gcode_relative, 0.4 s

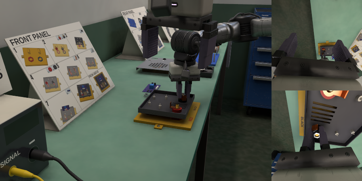R 485 -320 62, -1 0 -100, 99 12 -1, 16. L 547 114 294, 1 -5 -100, 87 -49 4, 94. Camera 585 619 410, 6 -94 -34, -100 -7 0

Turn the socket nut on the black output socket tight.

T1 G91 G1 X2.5 Y-1.7 Z-0.2 A0.1 B0.1 C-47.6 S9.1
